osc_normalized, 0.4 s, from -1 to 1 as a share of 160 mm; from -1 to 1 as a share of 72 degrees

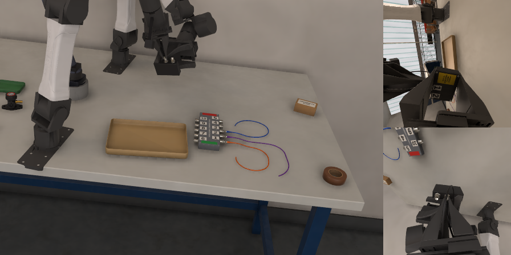R 285 27 177, 23 36 -91, -93 -21 -31, 8. L 268 53 126, -9 -91 -40, 21 37 -90, 49. Camera 553 -1230 693, -11 85 -51, 98 19 11

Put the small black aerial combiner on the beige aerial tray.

[0.000, 0.000, 0.000, 0.146, 0.225, -0.573, 0.90, -0.001, 0.000, 0.002, -0.002, -0.001, -0.002, -0.19]
